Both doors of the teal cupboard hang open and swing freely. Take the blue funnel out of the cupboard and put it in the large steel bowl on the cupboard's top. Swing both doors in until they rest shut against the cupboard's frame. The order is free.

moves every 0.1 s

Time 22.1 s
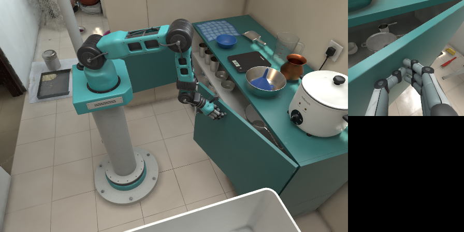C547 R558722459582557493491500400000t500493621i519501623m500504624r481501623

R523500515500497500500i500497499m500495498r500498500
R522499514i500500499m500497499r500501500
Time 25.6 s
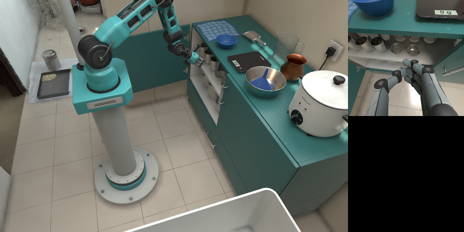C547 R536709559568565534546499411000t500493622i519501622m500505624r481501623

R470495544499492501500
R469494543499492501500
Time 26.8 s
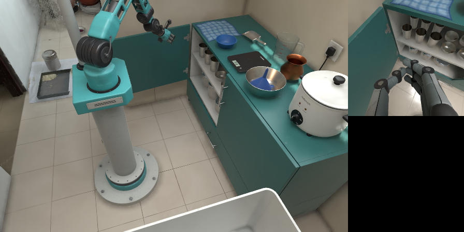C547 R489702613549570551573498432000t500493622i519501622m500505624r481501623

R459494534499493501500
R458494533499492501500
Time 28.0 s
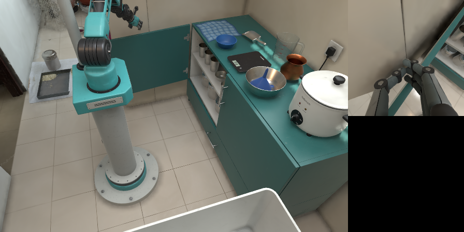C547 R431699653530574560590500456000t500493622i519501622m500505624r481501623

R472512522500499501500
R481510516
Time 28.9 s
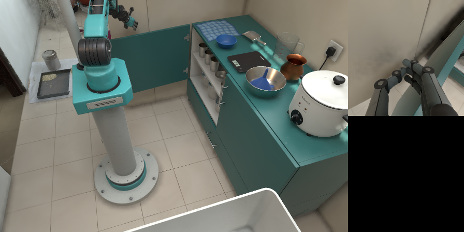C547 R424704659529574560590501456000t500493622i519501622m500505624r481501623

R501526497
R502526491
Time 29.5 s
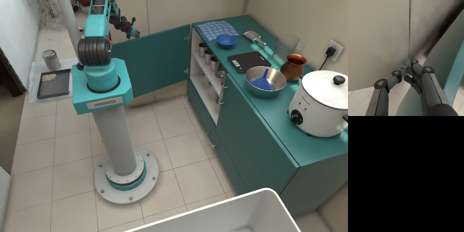C547 R428715645529573562591500458000t500493622i519501622m500505624r481501623

R523499453503501499500
R526499454502502499500
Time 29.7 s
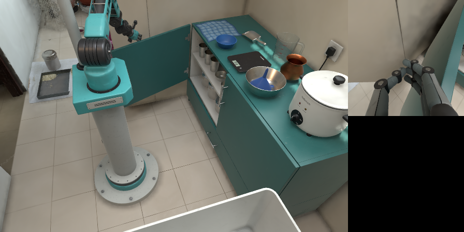C547 R433715634530571564590500457000t500493622i519501622m500505624r481501623

R528500454502503499500
R530500457502504499500
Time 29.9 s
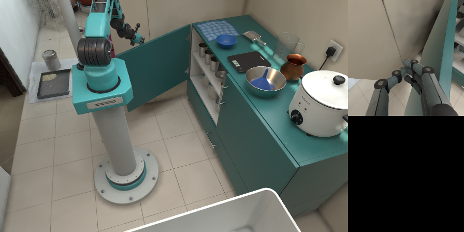C547 R439714624532569564589500455000t500493622i519501622m500505624r481501623

R532501460502505499500
R535501461502505499500
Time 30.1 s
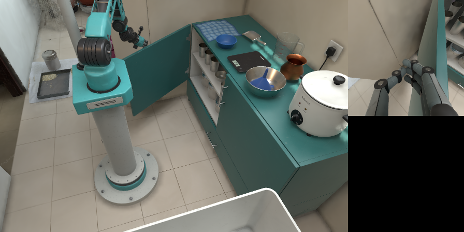C547 R446715615535568564588500452000t500493622i519501622m500505624r481501623

R537502463502505499500
R539503465502506498500
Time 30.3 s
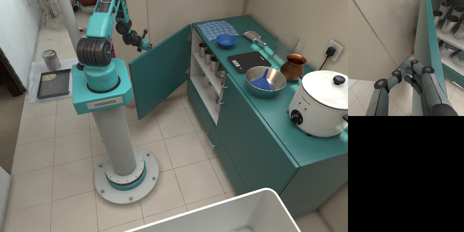C547 R455715607538567564586500449000t500493622i519501622m500505624r481501623

R539505468502507498500
R540505470502507499500
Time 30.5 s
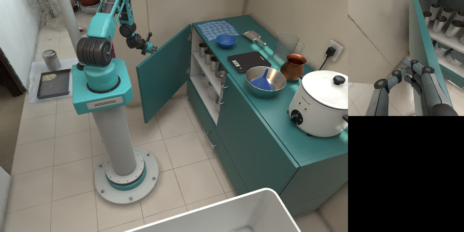C547 R463716599542565563583500444000t500493622i519501622m500504624r481501623

R541505474502506499500t500502499m500497498
R541506477502506498500
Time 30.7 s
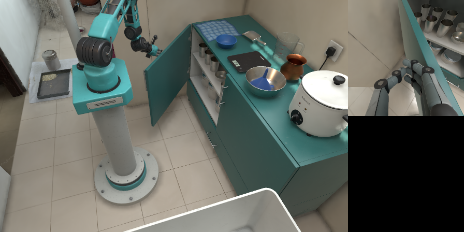C547 R472717593545564562580500441000t500493622i519501622m500505624r481501623

R540506479501507498500
R540506482501507499500
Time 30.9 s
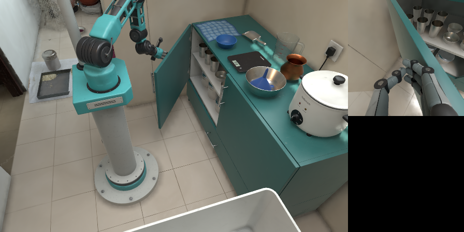C547 R481718588550563560577500437000t500493622i519501622m500505624r481501623

R540506485502506499500
R539506486502505499500
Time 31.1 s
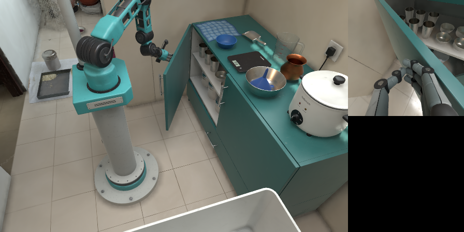C547 R490720585553562558574500433000t500493621i519501622m500505624r481501623

R537505488501505498500
R537504490501505498500
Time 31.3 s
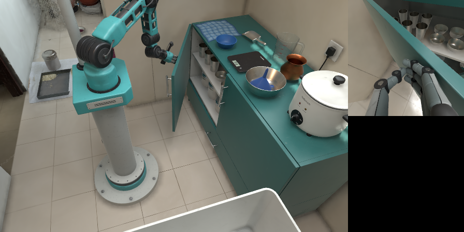C547 R499721582556560557572500430000t500493621i519501622m500505624r481501623

R536503492502505499500t500503499m500496499
R535503494502505499500
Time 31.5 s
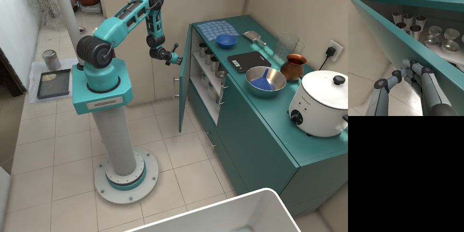C547 R507722580558559556569500427000t500493621i519500622m500505624r481501623

R534503495501504499500
R532502496501503499500
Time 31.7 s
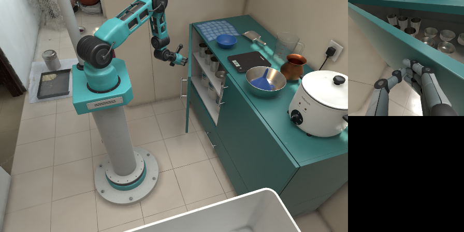C547 R514722579561558554566500425000t500493621i519501622m500505624r481501623

R531500498501503499500
R530500499500503499500
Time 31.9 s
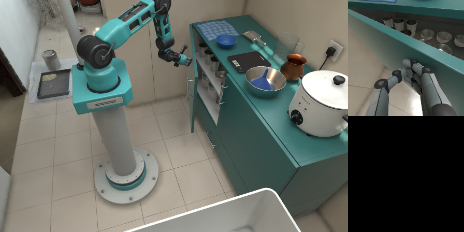C547 R521722578562557553565500424000t500493622i519500622m500505624r481501623

R529500500500503500500
R527500501500502500500
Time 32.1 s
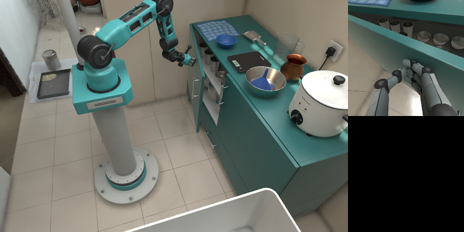C547 R528722578564557552563500422000t500493622i519501622m500505624r481501623

R525500501500502500500
R524500501500502500500
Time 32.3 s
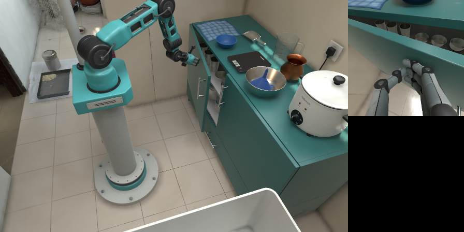C547 R533722579564557551562500421000t500493622i519501622m500505624r481501623

R523499502500502500500t500502499
R521499503
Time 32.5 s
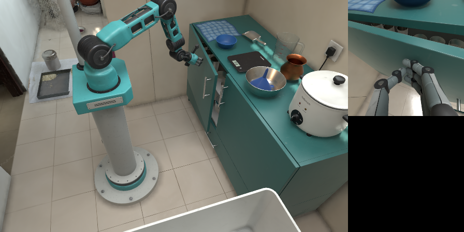C547 R539722579565557550561500421000t500493622i519501622m500505624r481501623

R519500503500501500500
R518500503500501500500
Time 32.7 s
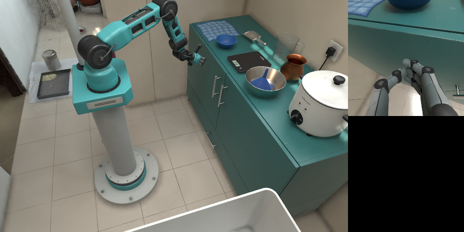C547 R543722580565557549560500420000t500493622i519501622m500505624r481501623

R517500503500501500500
R515501503500501500500
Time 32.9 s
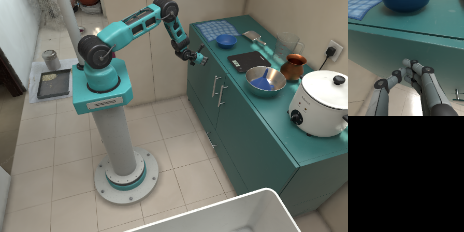C547 R547722580566557549560500420000t500493622i519501622m500505624r481501623

R514501503500501500500t500503499
R512500503
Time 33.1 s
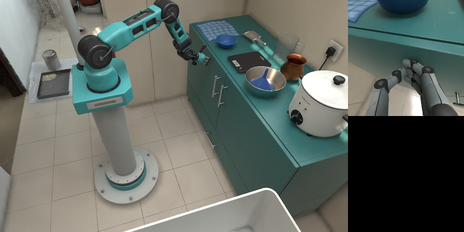C547 R550723581566558548559500419000t500493622i519500621m500505624r481501623

R507500502
Rt500502499
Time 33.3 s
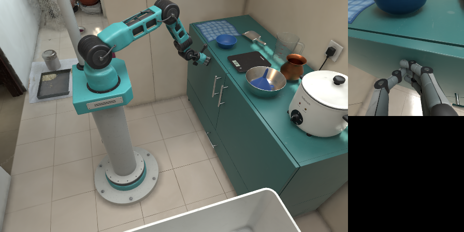C547 R551723581566558548559500419000t500493622i519496619m500505624r481501623

hold
hold
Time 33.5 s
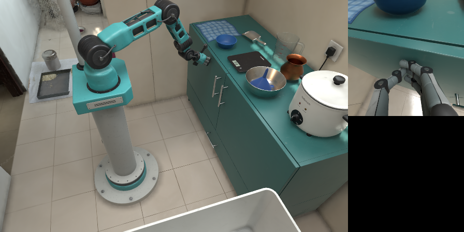C547 R551723581566558548559500419000t500493622i519496619m500505624r481501623

R497491499
R489483493i500506504m500497499
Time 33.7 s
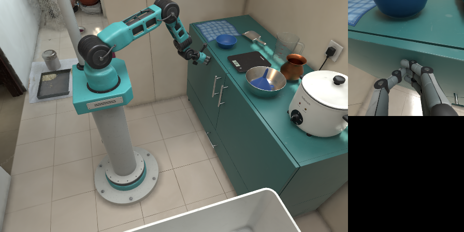C547 R550720580566557548559500419000t500493622i519499621m500505624r481501623

R480476486t500491502i500516505m500509502r500512503
R474470481t500474504i500531505m500525503r500534504
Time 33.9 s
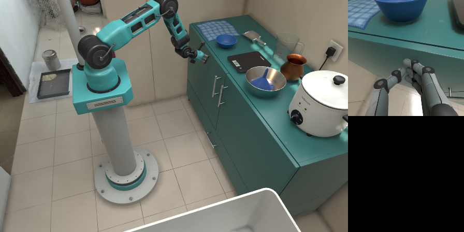C547 R545715576566557548559500419002t500491622i519505624m500507625r481505624

R471466479t500462502i500543503m500544500r500548501
R470466478t500460499i500542498m500539498
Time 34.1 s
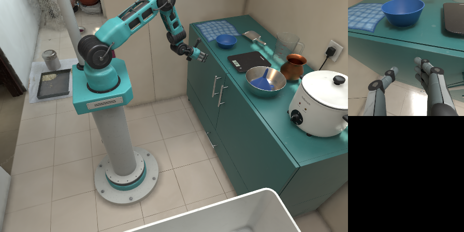C547 R538707572566557548559500419046t500471625i519530627m500531627r481533627

R472469480500499500500t500470497
R475472482m500514497r500512497
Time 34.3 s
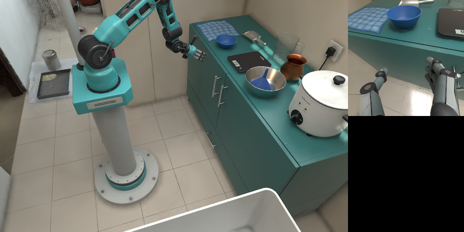C547 R532700567566557549560500420079t500453624i519548624m500547625r481548625

R482479486
R488486491m500503499
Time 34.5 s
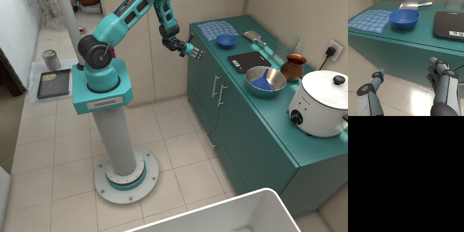C547 R528696564566557549560500420088t500448623i519551623m500551624r481551624

R494493496
hold
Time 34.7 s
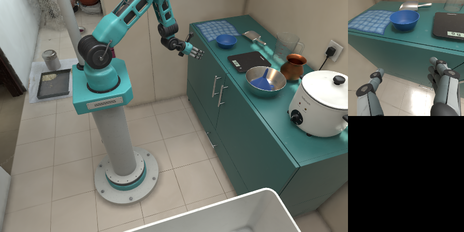C547 R527695564566557549560500420089t500448622i519552623m500551623r481552623

hold
hold
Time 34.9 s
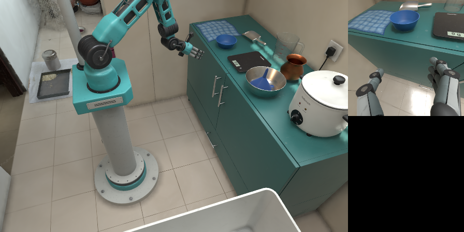C547 R527695564566557549560500420090t500447622i519552623m500551623r481552623

hold
hold
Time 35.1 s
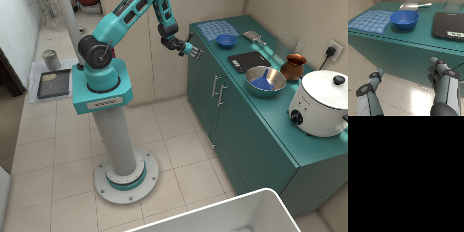C547 R527695564566557549560500420090t500447622i519552623m500551623r481552623

hold
hold
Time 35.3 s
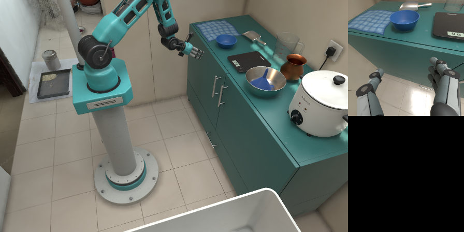C547 R527695564566557549560500420090t500447622i519552623m500551623r481552623

hold
hold
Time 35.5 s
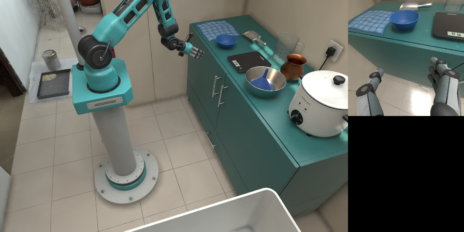C547 R527695564566557549560500420090t500447622i519552623m500551623r481552623

done
